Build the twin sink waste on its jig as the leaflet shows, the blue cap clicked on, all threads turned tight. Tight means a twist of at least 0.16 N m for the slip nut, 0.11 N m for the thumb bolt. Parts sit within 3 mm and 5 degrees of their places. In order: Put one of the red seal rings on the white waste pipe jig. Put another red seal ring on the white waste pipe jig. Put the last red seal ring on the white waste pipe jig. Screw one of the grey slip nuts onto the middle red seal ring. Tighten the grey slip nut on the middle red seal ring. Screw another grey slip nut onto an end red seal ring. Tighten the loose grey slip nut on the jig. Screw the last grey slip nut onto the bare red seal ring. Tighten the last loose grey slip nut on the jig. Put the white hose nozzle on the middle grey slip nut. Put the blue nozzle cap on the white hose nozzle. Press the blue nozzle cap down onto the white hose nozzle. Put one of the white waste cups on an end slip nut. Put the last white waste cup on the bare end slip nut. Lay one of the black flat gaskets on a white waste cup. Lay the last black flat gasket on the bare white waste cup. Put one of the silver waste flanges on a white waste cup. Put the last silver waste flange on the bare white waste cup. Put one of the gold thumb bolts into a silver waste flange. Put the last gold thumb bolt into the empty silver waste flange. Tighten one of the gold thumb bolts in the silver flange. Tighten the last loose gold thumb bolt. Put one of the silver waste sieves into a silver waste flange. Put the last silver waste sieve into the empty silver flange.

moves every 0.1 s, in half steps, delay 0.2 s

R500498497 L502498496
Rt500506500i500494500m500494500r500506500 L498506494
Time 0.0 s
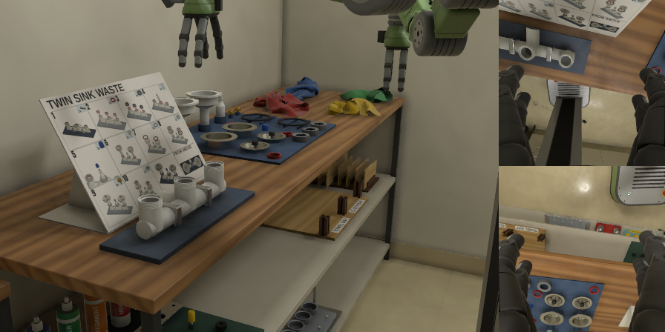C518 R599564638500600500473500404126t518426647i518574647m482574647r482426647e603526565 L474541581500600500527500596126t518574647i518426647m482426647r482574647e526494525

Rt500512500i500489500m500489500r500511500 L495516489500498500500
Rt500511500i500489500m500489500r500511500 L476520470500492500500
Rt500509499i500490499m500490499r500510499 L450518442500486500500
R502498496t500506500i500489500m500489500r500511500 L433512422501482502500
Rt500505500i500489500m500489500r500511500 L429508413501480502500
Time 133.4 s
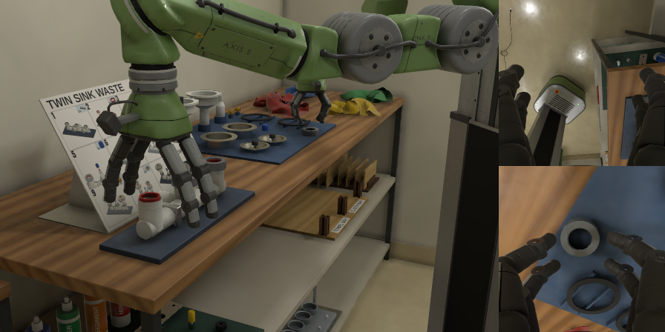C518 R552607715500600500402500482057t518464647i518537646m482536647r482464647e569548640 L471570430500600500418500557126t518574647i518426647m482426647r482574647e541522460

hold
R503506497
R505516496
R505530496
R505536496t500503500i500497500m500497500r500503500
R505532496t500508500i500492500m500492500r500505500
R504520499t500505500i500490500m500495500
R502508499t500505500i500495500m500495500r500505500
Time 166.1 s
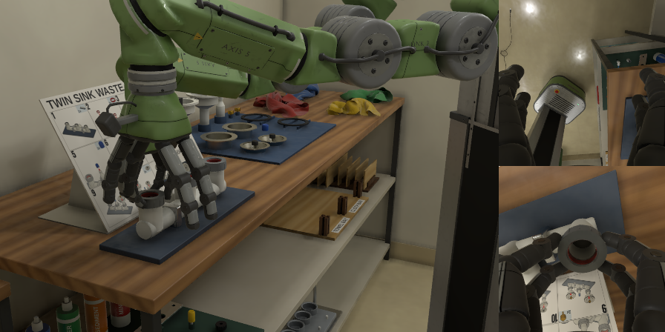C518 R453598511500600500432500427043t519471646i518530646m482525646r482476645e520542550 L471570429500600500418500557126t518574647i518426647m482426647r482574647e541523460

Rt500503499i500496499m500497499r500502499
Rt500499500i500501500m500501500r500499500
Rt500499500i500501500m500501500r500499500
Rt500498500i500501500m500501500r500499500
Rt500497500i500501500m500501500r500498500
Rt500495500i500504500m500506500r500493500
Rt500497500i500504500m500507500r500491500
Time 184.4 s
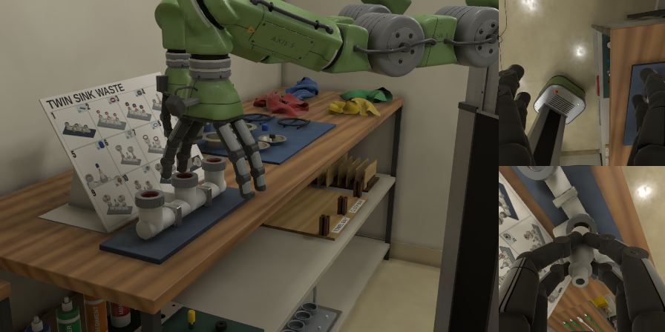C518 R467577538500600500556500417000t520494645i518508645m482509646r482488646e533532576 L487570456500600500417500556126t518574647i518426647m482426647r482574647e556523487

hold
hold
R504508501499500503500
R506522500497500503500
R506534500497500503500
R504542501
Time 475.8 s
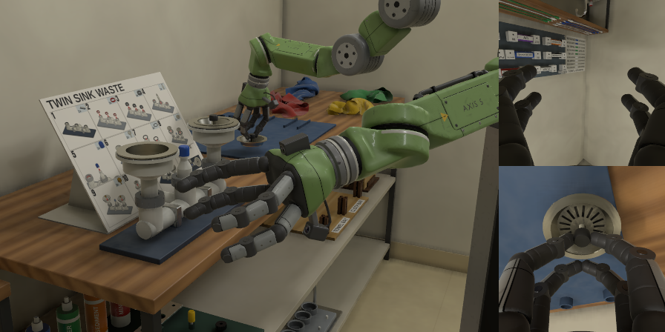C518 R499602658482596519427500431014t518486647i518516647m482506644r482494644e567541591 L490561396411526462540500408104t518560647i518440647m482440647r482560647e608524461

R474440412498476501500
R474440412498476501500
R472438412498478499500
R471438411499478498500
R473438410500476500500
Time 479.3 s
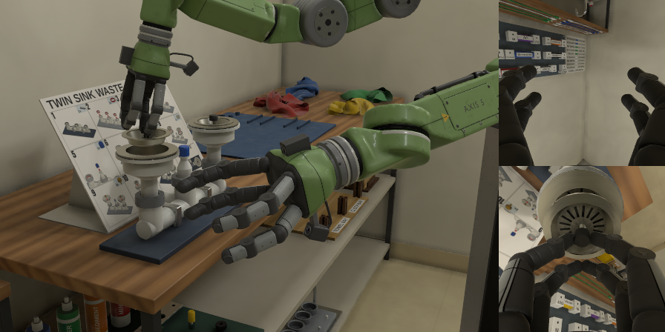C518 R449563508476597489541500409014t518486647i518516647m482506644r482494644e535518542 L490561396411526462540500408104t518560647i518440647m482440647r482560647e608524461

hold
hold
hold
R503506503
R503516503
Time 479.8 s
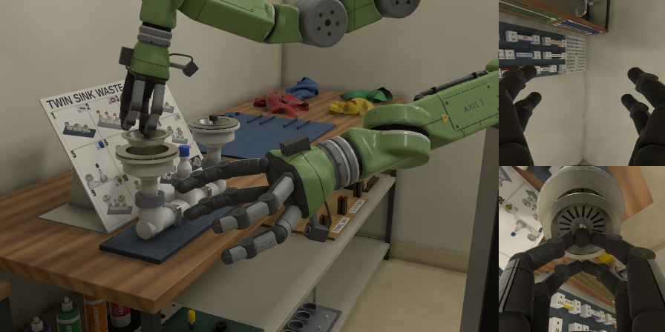C518 R449563508476597489540500409014t518486647i518516647m482506644r482494644e535518543 L490561396411526462540500408104t518560647i518440647m482440647r482560647e608524461

R503524503
R503526503
R503520503
R502512501t500509497i500486495m500493497r500507497
R502506501t500503499i500495498m500498499r500502499
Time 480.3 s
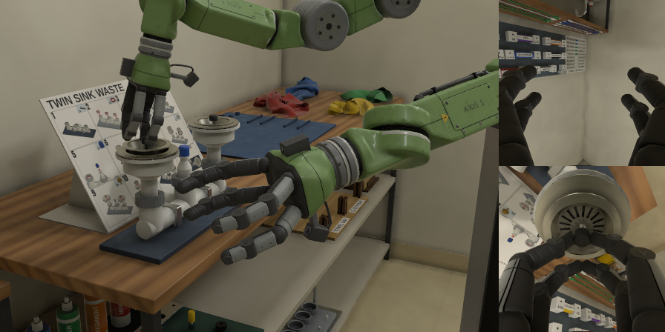C518 R449569508476597489540500409014t518486647i518516647m482506644r482494644e536520543 L490561396411526462540500408104t518560647i518440647m482440647r482560647e608524461

Rt500499500i500501500m500501500r500499500
Rm500501500r500499500
Rt500498500i500502500m500502500r500498500
Rt500498500i500502500m500502500r500498500
Rt500495500i500505500m500508501r500492501
Rm500511502r500489502
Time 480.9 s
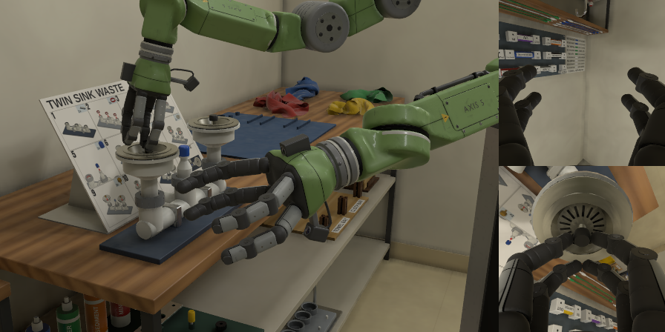C518 R449570508476597489540500409020t518483647i518519647m482508644r482492644e536520543 L490561396411526462540500408104t518560647i518440647m482440647r482560647e608524461

Ri500502500m500511502r500490502
Rr500493501
Rm500504501r500496501
hold
Rm500502500r500498500
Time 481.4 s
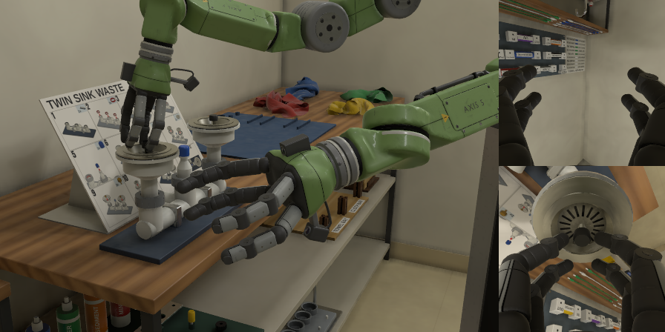C518 R449570508476597489540500409028t518478647i518522647m482521647r482479646e536520543 L490561396411526462540500408104t518560647i518440647m482440647r482560647e608524461

Rm500501500
Rr500499500
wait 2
R502482501
R508464500
R528446489
R553436476t500498500i500502500m500502500r500498500
R575440465t500492500i500507500m500508500r500493500
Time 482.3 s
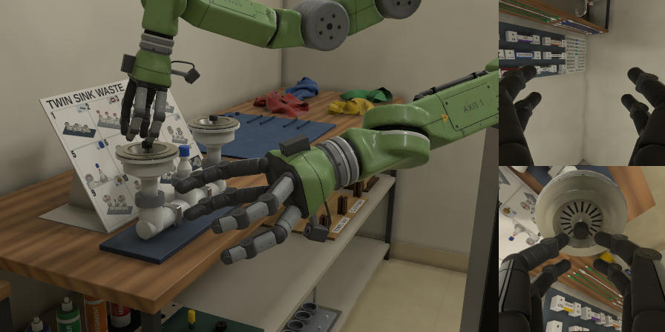C518 R452563507476596489540500409028t518478647i518522647m482522647r482478647e537520543 L490561396411526462540500408104t518560647i518440647m482440647r482560647e608524461

R588450459t500487500i500513500m500513500r500487500
R591456456t500486500i500514500m500514500r500486500
R584460458
R564470468
R542482481
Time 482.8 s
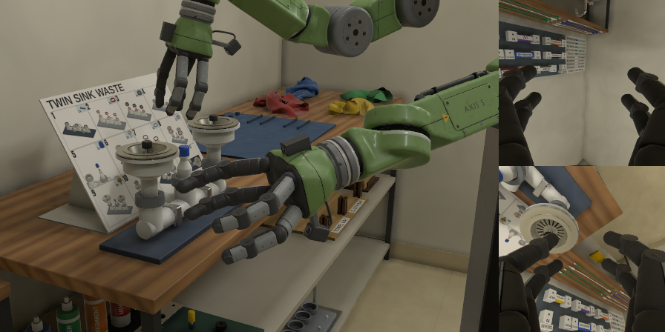C518 R473550496475596489540500409057t518463647i518536647m482536647r482464647e549523539 L490561396411526462540500408104t518560647i518440647m482440647r482560647e608524461

R521492494
R508496500
hold
hold
hold
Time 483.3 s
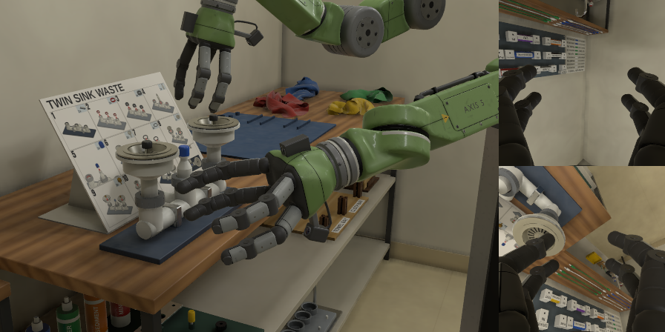C518 R479547494476596489540500409060t518462647i518538647m482538647r482462647e551522538 L490561396411526462540500408104t518560647i518440647m482440647r482560647e608524461

hold
hold
hold
hold
hold
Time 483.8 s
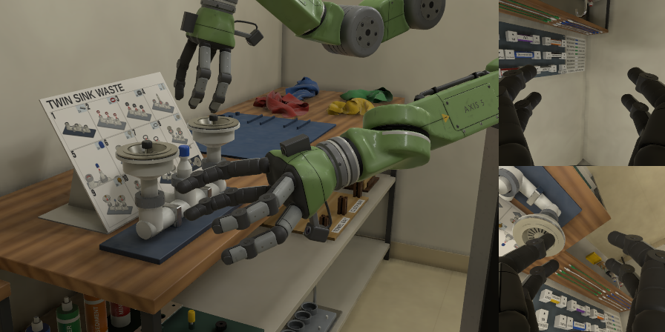C518 R479547494476597490540500409060t518462647i518538647m482538647r482462647e551522538 L490561396411526462540500408104t518560647i518440647m482440647r482560647e608524461

hold
hold
hold
hold
hold
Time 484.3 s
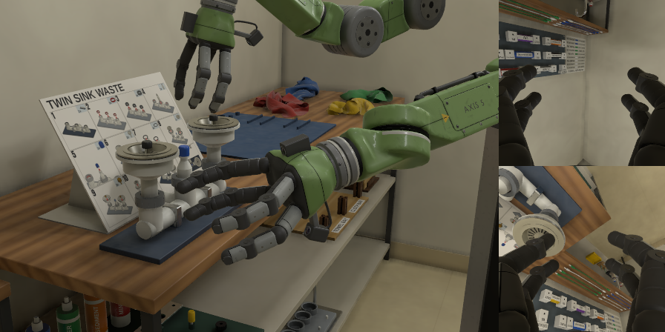C518 R479547494476597490540500409060t518462647i518538647m482538647r482462647e551522538 L490561396411526462540500408104t518560647i518440647m482440647r482560647e608524461

done
